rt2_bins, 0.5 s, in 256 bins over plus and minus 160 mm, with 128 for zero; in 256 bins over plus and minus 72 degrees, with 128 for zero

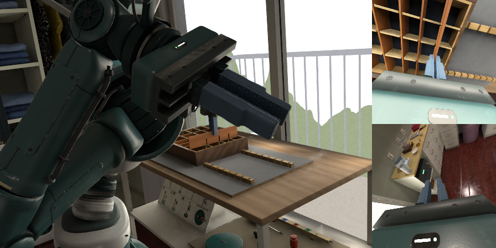R 124 -575 404, 59 -65 -48, -81 -53 -26, 15. L 437 460 110, -2 0 -100, 26 -97 0, 2. Base. Camera -31 -857 479, 25 94 -23, 95 -28 -11

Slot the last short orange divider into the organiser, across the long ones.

0 128 128 128 128 128 128 219 126 128 122 128 128 128 254 128 128 128
